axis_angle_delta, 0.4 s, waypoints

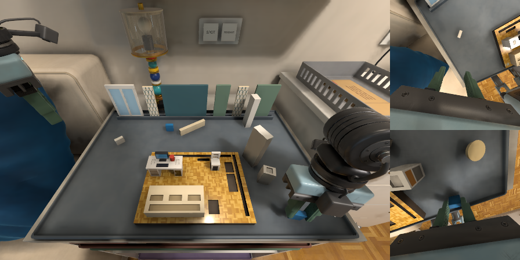R 315 -234 37, -21 3 -98, -18 -98 0, 27. L 473 323 196, 1 -1 -100, -68 -74 0, 45. Base. Head 0 45. Camera 223 0 391, 71 0 -71, 0 -100 0

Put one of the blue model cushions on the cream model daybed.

right position: 1.2 13.5 5.4; rotation: -0.39 -0.63 0.67 10.0; gripper: 2.4
left position: 0.0 0.0 0.0
base: 0.0 0.0 0.0
